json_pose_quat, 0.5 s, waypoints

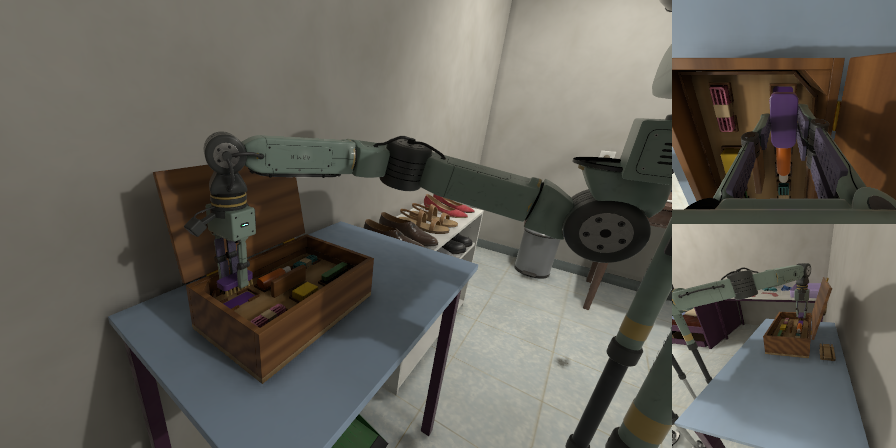R 767 387 122, 0 0 -100, 100 3 0, 31. Base. Camera 263 697 456, 58 -73 -36, -77 -63 3
{"arm": {"position": [0.767, 0.387, 0.122], "rotation": [0.002, -0.698, -0.716, 0.000], "gripper": 0.031}, "base": [0.000, 0.000, 0.000]}

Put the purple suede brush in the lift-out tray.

{"arm": {"position": [0.766, 0.387, 0.099], "rotation": [0.001, -0.693, -0.721, 0.000], "gripper": 0.022}}
